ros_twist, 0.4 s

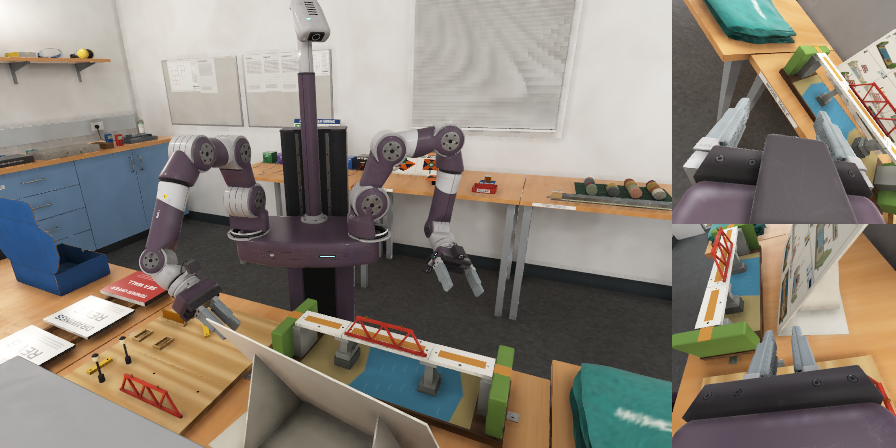R 485 -104 141, 29 77 -56, 94 -35 0, 24. L 221 444 108, 89 22 -41, 37 -86 36, 94. Base. Camera 1202 226 651, -93 -11 -35, -11 99 -3

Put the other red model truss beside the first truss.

right_twist: {linear: {x: 0.091, y: -0.209, z: -0.039}, angular: {x: 0.01, y: 0.00, z: 0.01}}
right_gripper: {position: 0.024}
left_twist: {linear: {x: 0.000, y: -0.001, z: 0.000}, angular: {x: 0.00, y: 0.00, z: 0.00}}
left_gripper: {position: 0.094}
cmd_vel: {linear: {x: 0.000, y: 0.000}, angular: {z: 0.000}}
